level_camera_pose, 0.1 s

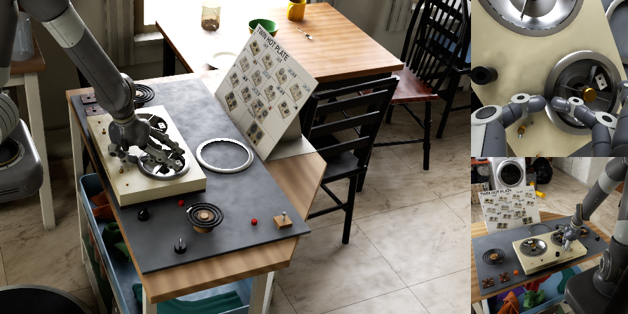R -184 1109 1447, 19 95 24, 98 -17 -10, 6, tips 0 -17 158, 30 113 166, 0 12 160, -30 115 166. Base. Camera 2050, 5 59 80, 100 -8 0
R454777612519595524598483490006t500500500i500500500m500500500r500500500 B500500500

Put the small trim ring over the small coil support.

R454777612519595524598483490014t500495500m500505500r500499501
